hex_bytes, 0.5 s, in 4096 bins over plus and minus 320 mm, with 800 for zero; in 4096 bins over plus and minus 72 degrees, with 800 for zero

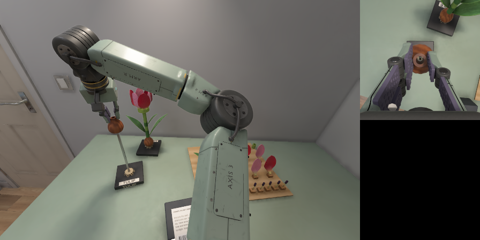R -249 244 433, -11 92 39, 96 0 27, 21. Base. Head 14 31. Camera 591, 0 52 85, 100 0 0

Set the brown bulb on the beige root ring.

7DA80583D800800800DDF800800800800800
